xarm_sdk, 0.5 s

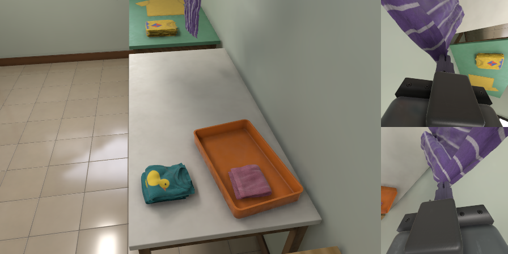R 444 -107 541, 50 1 -86, 61 71 36, 2. L 445 111 542, 50 -1 -87, -60 71 -36, 2. Base. Camera -240 -1597 933, 31 71 -63, 92 -40 0
right.set_servo_cartesian([444.2, -106.6, 541.4, 157.4, 20.6, 131.1])
right.set_gripper_position(19)
left.set_servo_cartesian([445.2, 111.1, 541.8, -157.4, 20.4, -131.4])
left.set_gripper_position(21)
base.move(0.0, 0.0, 0.0)

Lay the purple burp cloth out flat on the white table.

right.set_servo_cartesian([444.6, -109.1, 540.4, 158.0, 20.9, 130.9])
right.set_gripper_position(27)
left.set_servo_cartesian([445.7, 113.4, 541.0, -157.8, 20.6, -131.0])
left.set_gripper_position(29)
base.move(-33.9, -72.4, -5.1)
